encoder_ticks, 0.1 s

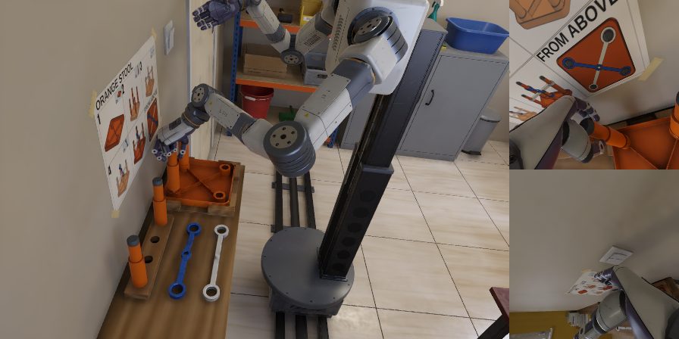R joints 26 32 -12 124 -105 56 -81, 505 -65 544, -3 99 14, 90 8 -43, 96, tips 15 -12 123, 21 106 124, 4 106 125, -13 107 122, -28 104 102. L joints 45 43 -66 100 23 -74 74, 578 224 185, 0 -1 -100, -96 -29 0, 33, tips 16 -23 124, 24 -71 125, 6 -71 125, -10 -42 58, -22 -40 53. Torso joints 887. Base. Camera 347 1073 839, -2 -78 -62, -99 -5 10
2342,2407,1913,3461,853,2688,1121,96,15,-12,123,21,106,124,4,106,125,-13,107,122,-28,104,102,2561,2542,1299,3188,2306,1209,2889,33,16,-23,124,24,-71,125,6,-71,125,-10,-42,58,-22,-40,53,887,0,0,2048

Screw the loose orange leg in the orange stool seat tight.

2343,2407,1913,3460,853,2688,1121,96,15,-12,123,21,106,124,4,106,125,-13,107,122,-28,104,102,2555,2431,1336,3125,2240,963,3128,34,15,-23,124,24,-71,125,6,-72,125,-10,-41,61,-22,-40,56,887,0,0,2048
